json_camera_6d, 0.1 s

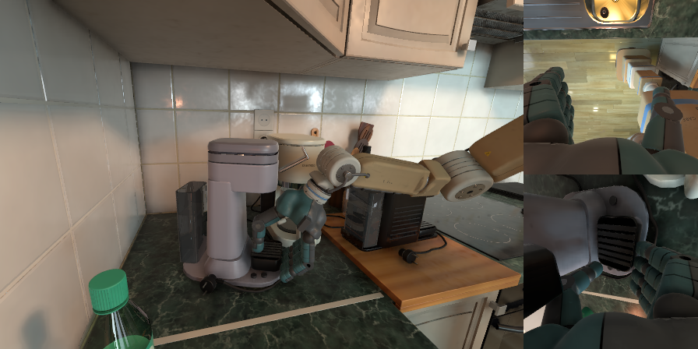R 20 189 589, -54 78 31, 83 55 6, 58, tips 0 -29 181, 43 54 184, 14 54 184, -14 54 184, -43 54 184. L 591 -69 -252, -2 97 25, -26 -24 93, 156, tips 0 97 180, 43 -93 183, 14 -93 183, -14 -93 183, -43 -93 183. Camera 1291, 2 -97 -25
{"right": {"position": [0.020, 0.189, 0.589], "rotation": [0.120, -0.290, 0.950, 0.833, 0.549, 0.062], "gripper": 0.058, "thumb": [0.000, -0.029, 0.181], "index": [0.043, 0.054, 0.184], "middle": [0.014, 0.054, 0.184], "ring": [-0.014, 0.054, 0.184], "little": [-0.043, 0.054, 0.184]}, "left": {"position": [0.591, -0.069, -0.252], "rotation": [-0.965, 0.044, -0.257, -0.260, -0.242, 0.935], "gripper": 0.156, "thumb": [0.000, 0.097, 0.180], "index": [0.043, -0.093, 0.183], "middle": [0.014, -0.093, 0.183], "ring": [-0.014, -0.093, 0.183], "little": [-0.043, -0.093, 0.183]}}

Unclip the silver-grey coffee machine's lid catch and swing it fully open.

{"right": {"position": [0.013, 0.188, 0.590], "rotation": [0.116, -0.291, 0.950, 0.831, 0.553, 0.067], "gripper": 0.058, "thumb": [0.000, -0.030, 0.181], "index": [0.043, 0.055, 0.184], "middle": [0.014, 0.055, 0.184], "ring": [-0.014, 0.055, 0.184], "little": [-0.043, 0.055, 0.184]}, "left": {"position": [0.591, -0.069, -0.253], "rotation": [-0.965, 0.045, -0.257, -0.260, -0.242, 0.935], "gripper": 0.156, "thumb": [0.000, 0.097, 0.180], "index": [0.043, -0.093, 0.183], "middle": [0.014, -0.093, 0.183], "ring": [-0.014, -0.093, 0.183], "little": [-0.043, -0.093, 0.183]}}
